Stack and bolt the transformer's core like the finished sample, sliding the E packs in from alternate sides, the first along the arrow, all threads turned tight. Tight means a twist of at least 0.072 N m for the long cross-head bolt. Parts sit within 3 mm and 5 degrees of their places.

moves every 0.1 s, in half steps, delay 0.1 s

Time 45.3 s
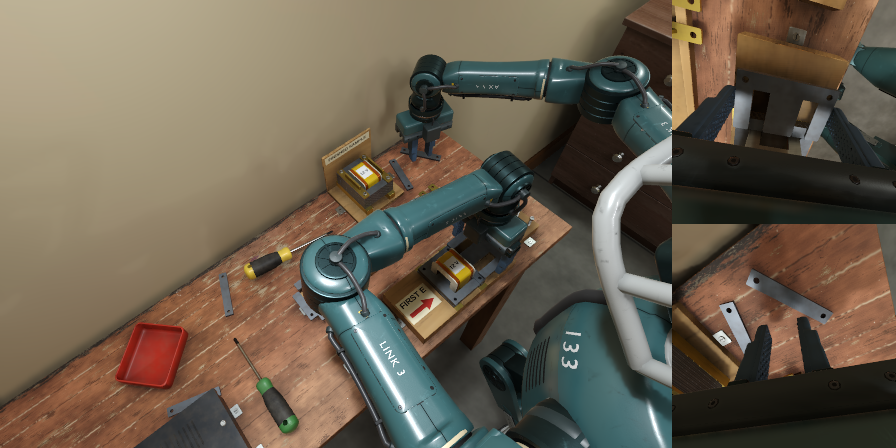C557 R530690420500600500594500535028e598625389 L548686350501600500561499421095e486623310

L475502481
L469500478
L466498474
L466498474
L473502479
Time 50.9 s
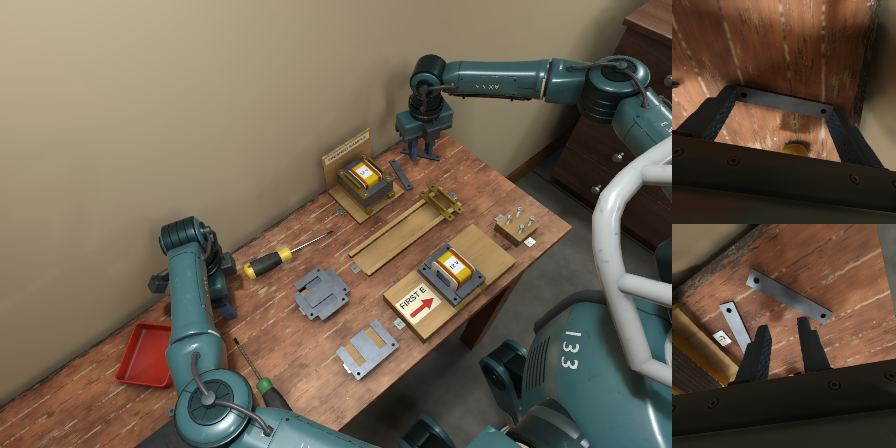C557 R530690420500600500594499535028e598625389 L424698338501600501471500596095e453629271

L502460500500502500500
L506440499500516500500
L516428498500536500500
L550422495500562500500e493454479
L586424494500582500500
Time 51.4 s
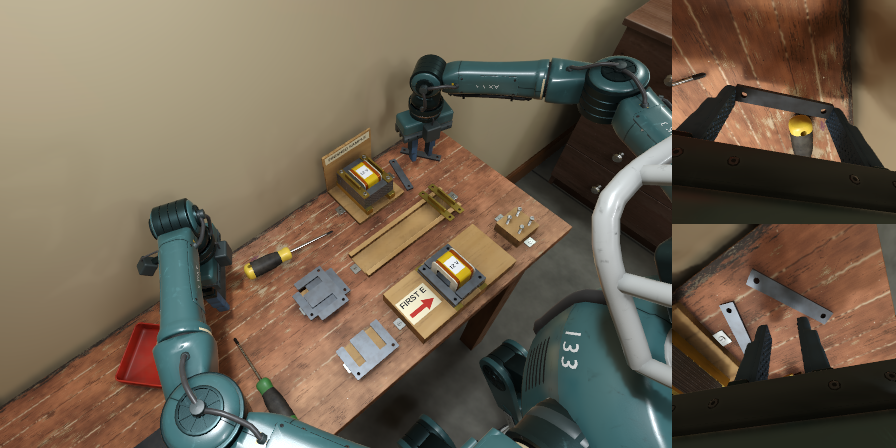C557 R530690420500600500594499535028e598625389 L430682338501600501499499600095e452621267

L610438491500592500500
L624456491500596498500
L630472493500596498500
L632482492500596500500
L634488492500596500500
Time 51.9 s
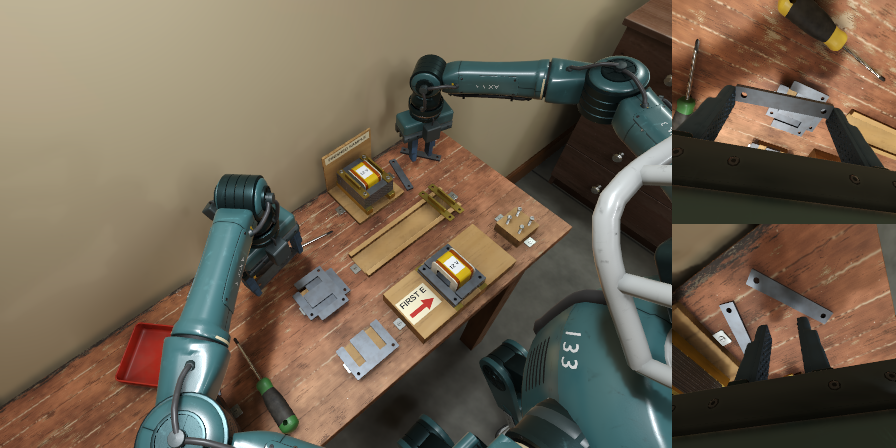C557 R530690420500600500594499535028e598625389 L463670336501600500578499563095e451615263

L634492494500596498500
L636498494500598498500e513494539
L636504494500596498500e519494550
L636508494500596498500e524498559
L632512494500594498500e531504568
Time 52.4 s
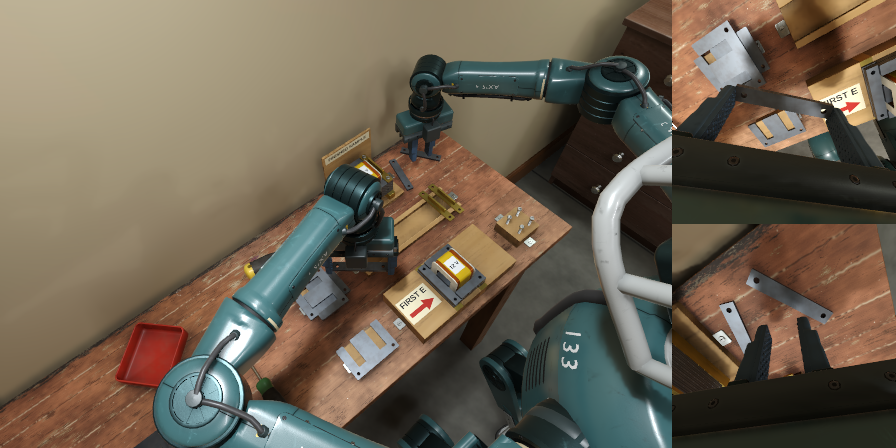C557 R530690420500600501594499535028e598625389 L501670335501600500597499475095e456614275

L624516493502590498500e538506570
L612520493502580498500
L580528495500558500500
R500500500 L544536498500536500500
L518542500500518498500
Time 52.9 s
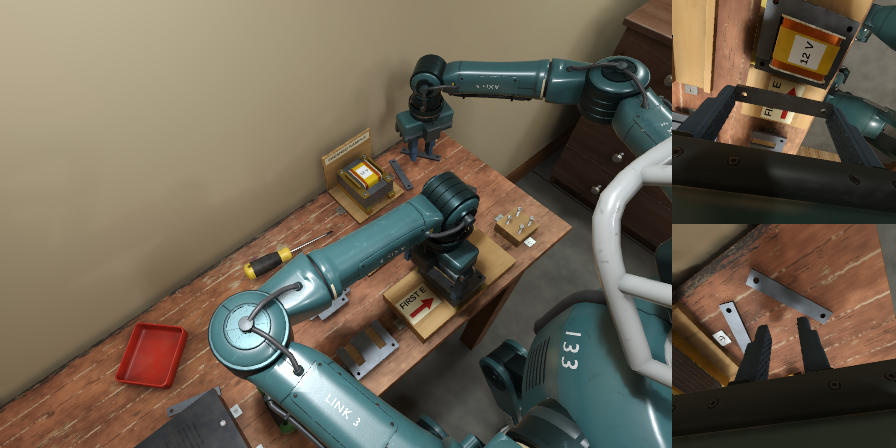C557 R531690420500600501594500535028e598625389 L526676333501600500563499422095e465617291

L504540501
L500524500
L500508500
hold
hold
L503512504
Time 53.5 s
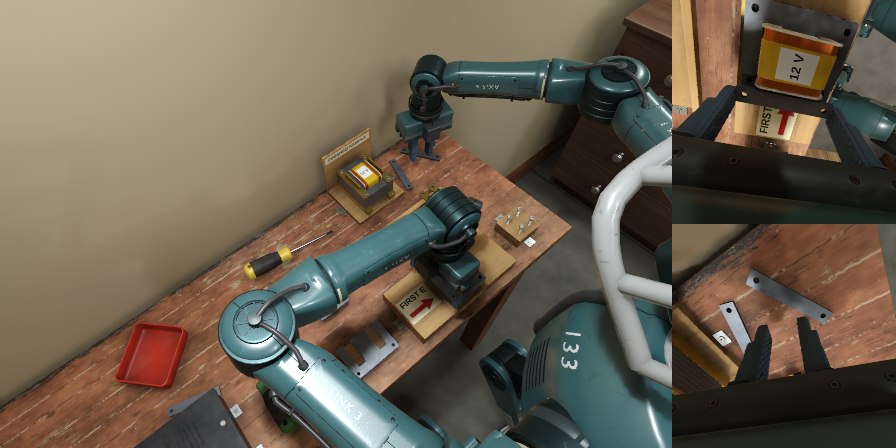C557 R530690420500600501594500535028e598625389 L527682333501600500561499420095e465620291

L507522507
L507522505
L504514503
L502506502
hold
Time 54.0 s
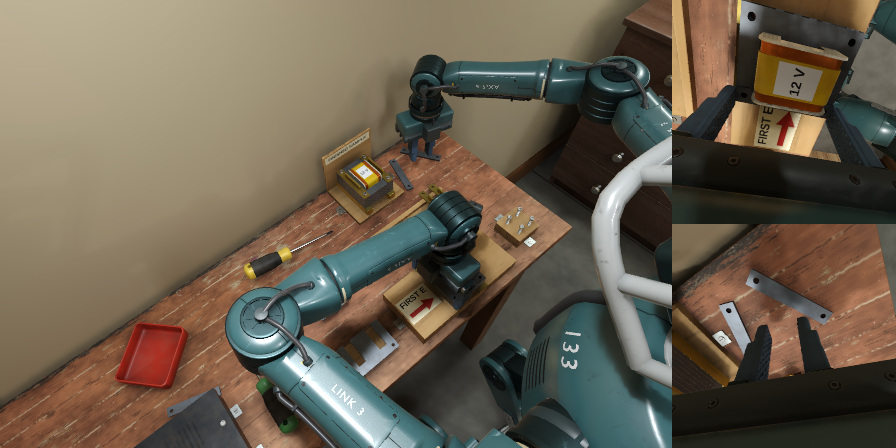C557 R531690420500600501594499535028e598625389 L528686335501600500561499421095e466622293

hold
L500500500500500500510
L500500500500500500509
hold
hold
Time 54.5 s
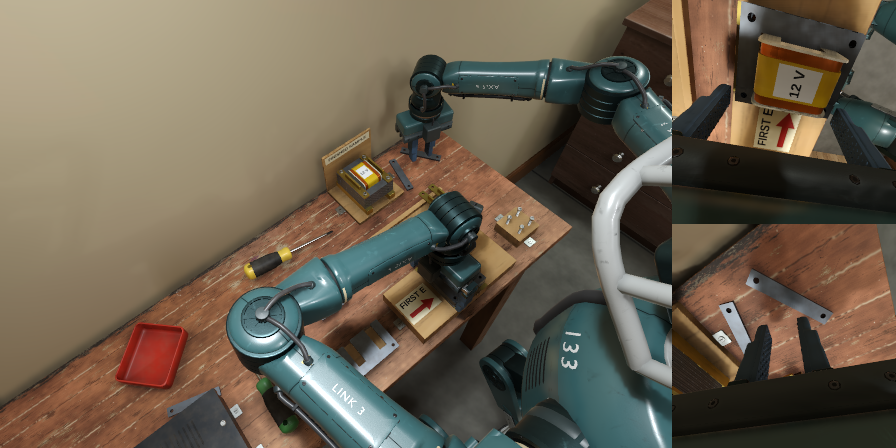C557 R531690420500600500594499535028e598625389 L528686335501600500561499421104e466622293

L498492498500494500500
L496476497500482500500
L482464484500462500500
L457462463500438500500
L436468448500420500500
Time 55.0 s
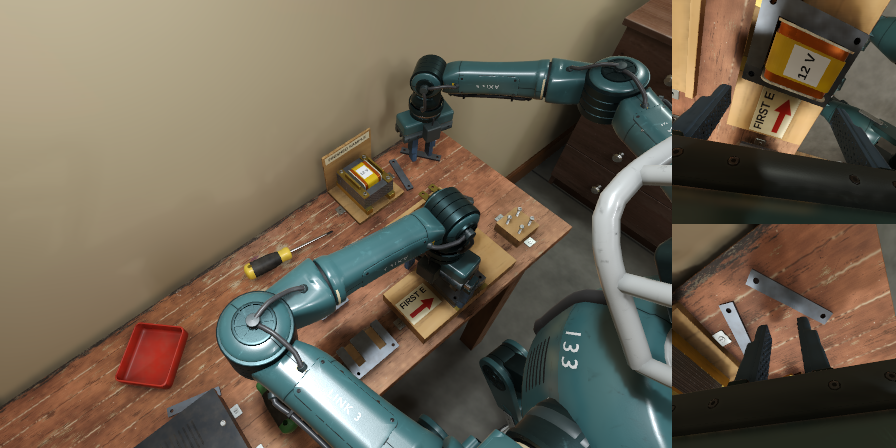C557 R531690420500600500594500535028e598625389 L523680331501600500581499441104e462619287

L425480437500408500500
L418494432498402502500e452488398
L416506431498402500500
L423520436498406500500
L434536444498412500500
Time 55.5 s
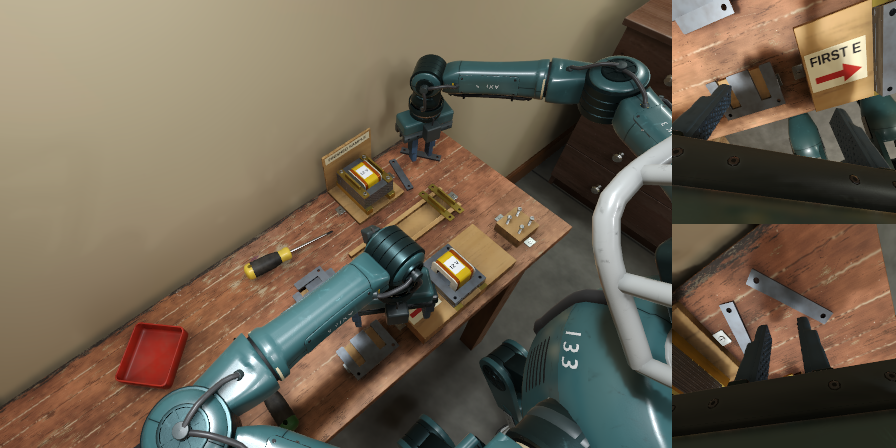C557 R530690420500600500594500535028e598625389 L502679312502600500596498528104e450618258

L452540462498432502500
L475538479498456502500
L491528493500478500500
L500514500500492500500
hold
